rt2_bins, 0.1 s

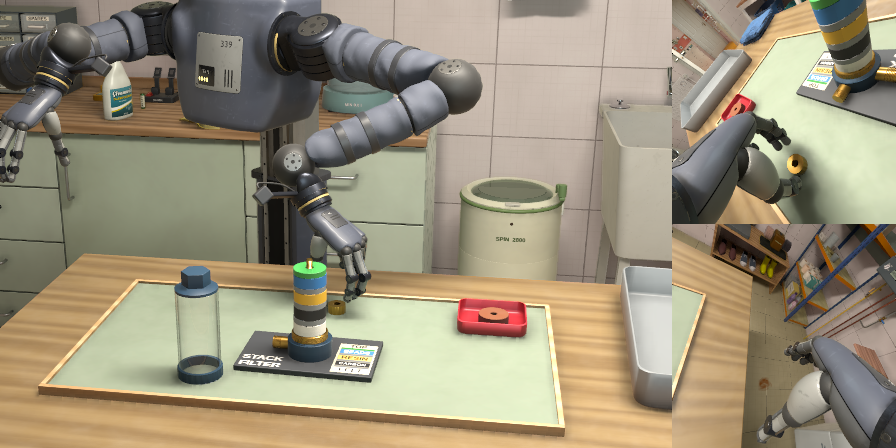R 593 7 241, 0 0 -100, 100 0 0, 96, tips 15 -12 123, 21 106 124, 4 106 125, -13 107 122, -28 104 102. L 363 470 53, 0 0 -100, -5 -100 0, 45, tips 15 -17 124, 24 -77 126, 6 -77 125, -10 -40 66, -21 -39 59. Base. Camera 1605 1353 693, -77 -55 -33, -58 81 0

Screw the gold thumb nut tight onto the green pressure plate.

0 128 128 128 128 128 128 0 128 128 128 128 128 128 128 128 128 128 128 128 128 128 128 128 128 126 128 128 128 135 128 128 128 128 128 128 128 128 128 128 128 128 128 128 128 128 128 128
